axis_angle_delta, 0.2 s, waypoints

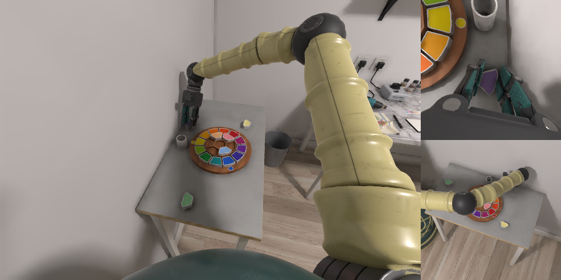R 836 -140 38, -25 28 -93, 75 66 0, 33. Base. Camera 128 -25 608, 68 -22 -70, -30 -95 0

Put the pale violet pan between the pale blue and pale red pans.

position: 0.0 0.0 0.1; rotation: -0.23 -0.90 -0.38 0.2; gripper: 2.5
base: 0.0 0.0 0.0
